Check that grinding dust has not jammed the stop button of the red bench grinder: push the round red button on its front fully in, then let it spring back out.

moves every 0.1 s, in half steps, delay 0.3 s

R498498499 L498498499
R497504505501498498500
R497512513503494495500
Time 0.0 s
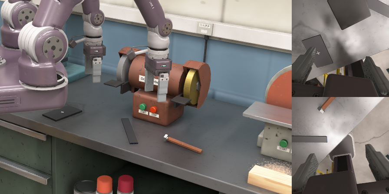C521 R516640624500600500537500407094e479531595 L459648689501600500538500408094e437526674

R495528530506484492500
R493546551509476488500
R491558566512470483500
R490560570514468480460
R492558570514468480460
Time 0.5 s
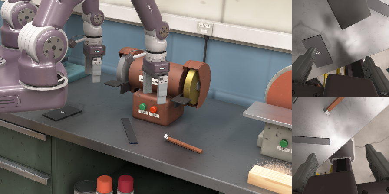C521 R515644629504600503545501411094e479533597 L458648689501600500538500408094e437526674

R492558570512468483460
R492556570514470482460
R494556571514470482460
R496556573514468482483
R499554574514468480500
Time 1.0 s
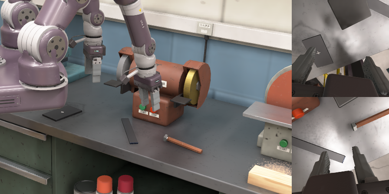C521 R514660648517597516568500427032e478545609 L458648689501600500538500408094e437526674

R502548571514470482500
R505538565513474485500
R508526550509480488500
R507514531506486492500
R506506515505492495500
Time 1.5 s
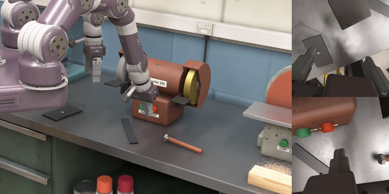C521 R514675668525591533585495448000e477562617 L458648689501600500538500408094e437526674

hold
L499498496
hold
hold
hold
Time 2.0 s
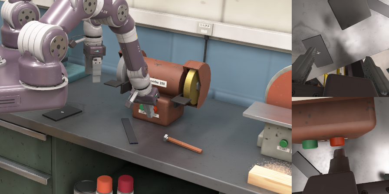C521 R516678674527588539589492456000e477570619 L458648689501600500538500408094e437526674

hold
R497496497
hold
hold
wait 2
R499496502
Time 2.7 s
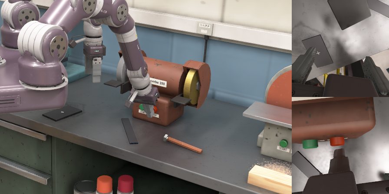C521 R516678674527588539589492456000e477570619 L459648689501600500538500408094e437526674

R499492506
R501492506
R501496506
R502498508
R504496509
R504496509
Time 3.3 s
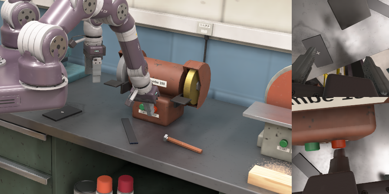C521 R516677675527588539589492456000e477569620 L459648689501600500538500408094e437526674

R505496511
R506494515
R508494519
R511494522
R512492526
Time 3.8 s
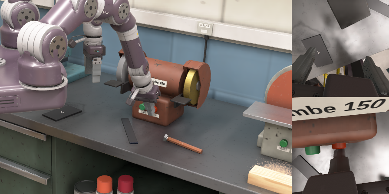C521 R517677676526589538589492455000e478569622 L458648689501600500538500408094e437526674

R516492531
R516490535e508500515 Le500500498
R519490539
R523490544
R524488548
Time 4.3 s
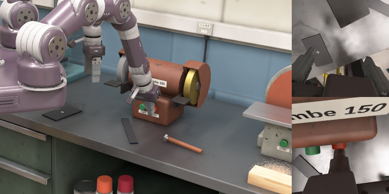C521 R517677677526590536589492455000e480568625 L458647688501600501538500408094e437526674

R504504507500500500500
hold
hold
hold
R505504511 L500498498
